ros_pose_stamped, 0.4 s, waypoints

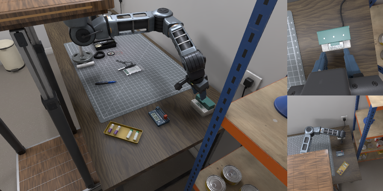R 707 -450 126, 39 1 -92, 0 -100 0, 41. Camera 158 -899 717, 35 65 -67, 88 -48 0
pose: {position: {x: 0.7067, y: -0.4497, z: 0.1264}, orientation: {x: -0.980, y: -0.001, z: -0.201, w: 0.003}}
gripper: {position: 0.0409}

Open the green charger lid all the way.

pose: {position: {x: 0.7095, y: -0.4491, z: 0.1238}, orientation: {x: -0.980, y: -0.002, z: -0.201, w: 0.001}}
